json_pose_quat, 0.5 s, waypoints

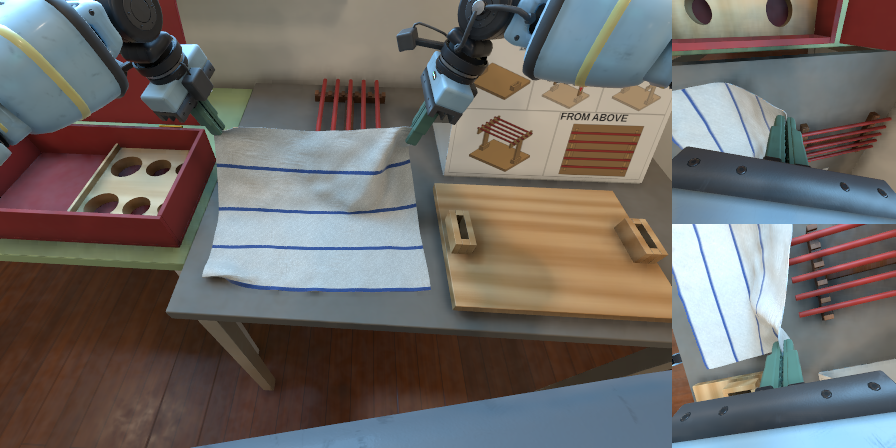R 636 -209 144, 5 31 -95, 98 -20 -1, 2. L 708 137 147, 16 -26 -95, 87 -42 26, 2. Base. Head -8 53. Camera 195 -10 502, 60 -8 -80, -14 -99 0
{"right": {"position": [0.636, -0.209, 0.144], "rotation": [0.105, -0.764, -0.625, -0.120], "gripper": 0.002}, "left": {"position": [0.708, 0.137, 0.147], "rotation": [0.154, 0.841, 0.518, 0.002], "gripper": 0.002}, "base": [0.000, 0.000, 0.000], "head": [-0.138, 0.924]}

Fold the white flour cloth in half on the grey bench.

{"right": {"position": [0.661, -0.213, 0.140], "rotation": [0.105, -0.764, -0.625, -0.121], "gripper": 0.000}, "left": {"position": [0.746, 0.129, 0.141], "rotation": [0.229, 0.825, 0.513, 0.064], "gripper": 0.000}, "head": [-0.155, 0.907]}
